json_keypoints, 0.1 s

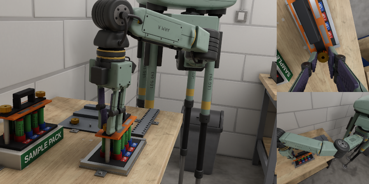R 779 -365 914, 0 0 -100, 68 73 0, 24. Base. Camera 1444 -400 1165, -96 15 -25, 14 99 6
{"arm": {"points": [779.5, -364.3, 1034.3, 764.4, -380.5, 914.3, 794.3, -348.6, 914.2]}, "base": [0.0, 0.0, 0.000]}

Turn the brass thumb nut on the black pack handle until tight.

{"arm": {"points": [779.5, -364.3, 1033.3, 759.3, -386.0, 913.3, 799.5, -343.2, 913.2]}, "base": [-0.1, 0.0, 0.000]}
